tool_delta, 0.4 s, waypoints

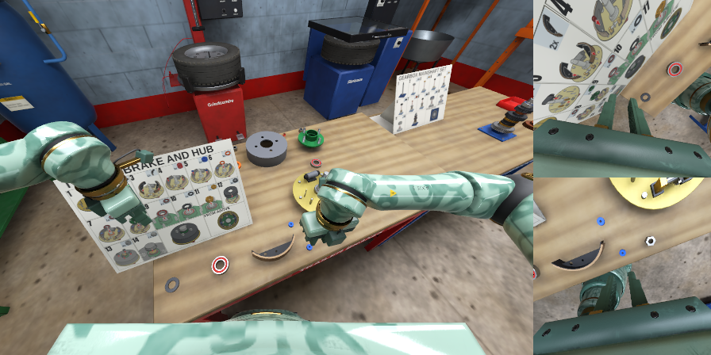R 135 459 174, 0 100 -1, 98 0 22, 22. L -303 393 206, -1 100 0, 72 1 -69, 22. Base. Head 0 50. Camera 584, 0 77 64, 100 0 0

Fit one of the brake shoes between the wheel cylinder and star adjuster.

R503448517500501584500 L500500500500500500500 B500500500
